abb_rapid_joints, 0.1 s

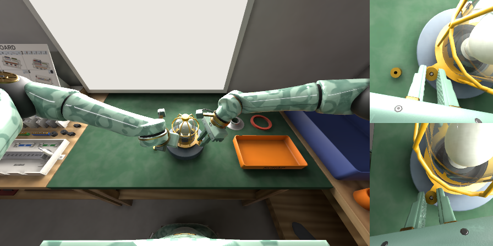R joints 103 33 -117 102 -85 54 -64, 455 -72 70, -11 42 -90, 96 27 0, 19. L joints 101 26 -116 121 -152 80 71, 455 68 69, 43 -10 -90, -24 -97 -1, 19. Torso joints 293. Base. Head 0 49. Camera 163 0 525, 66 0 -75, 0 -100 0
T_ROB_R: MoveAbsJ [103.3,33.2,-116.6,101.6,-84.7,54.3,-64.4], vmax, fine, tool0;
T_ROB_R: g_MoveTo 18.6;
T_ROB_L: MoveAbsJ [101.5,25.9,-115.8,121.1,-152.5,80.1,70.7], vmax, fine, tool0;
T_ROB_L: g_MoveTo 18.6;
Set_torso [292.7];
Set_base [0.0,0.0,0.0];
Set_head [-0.1,48.8];

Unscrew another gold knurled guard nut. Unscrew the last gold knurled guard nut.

T_ROB_R: MoveAbsJ [104.9,35.2,-119.4,107.9,-95.1,45.9,-35.8], vmax, fine, tool0;
T_ROB_R: g_MoveTo 28.6;
T_ROB_L: MoveAbsJ [102.7,30.2,-117.6,121.0,-146.4,66.9,55.8], vmax, fine, tool0;
T_ROB_L: g_MoveTo 28.6;
Set_torso [294.0];
Set_base [0.0,-0.1,0.0];
